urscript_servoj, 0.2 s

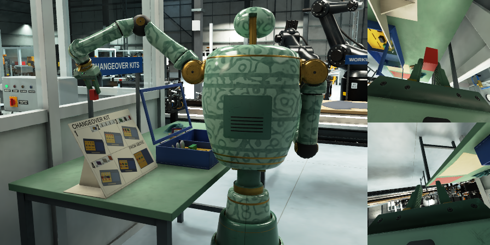R joints 3 -1 -15 131 28 -94 28, 458 -128 146, 74 20 -64, -25 97 2, 36. L joints 3 135 -113 75 12 98 15, 32 711 347, 45 -9 -89, 21 98 1, 29. Torso joints 375. Base. Camera -1545 -113 504, 95 24 -17, 25 -97 -1
servoj([0.0484, -0.0138, -0.2604, 2.2837, 0.4829, -1.6383, 0.4913]) # right
rq_move(172) # right
servoj([0.0471, 2.3485, -1.9757, 1.3171, 0.2131, 1.7163, 0.2598]) # left
rq_move(187) # left
set_torso([0.375])
set_base([0.000, 0.000, 0.0000])

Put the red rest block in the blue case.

servoj([0.0464, -0.0075, -0.2517, 2.2852, 0.4938, -1.6345, 0.4886]) # right
servoj([0.0430, 2.3641, -1.9742, 1.3383, 0.2151, 1.7098, 0.2547]) # left
rq_move(210) # left
set_base([0.000, -0.010, 0.0000])
